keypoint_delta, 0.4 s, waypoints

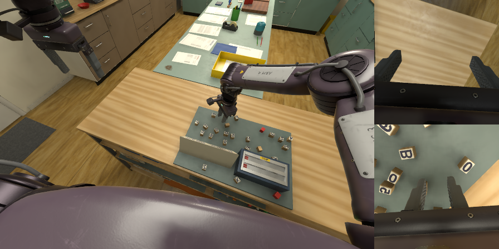R 182 593 440, 0 100 0, -33 0 95, 33. L -319 265 373, 0 100 0, -98 0 19, 110. Base. Camera 661, 0 83 55, 100 0 0

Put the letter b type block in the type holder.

R489487475501500499499501499 L500500500500500500500500500 B500500500
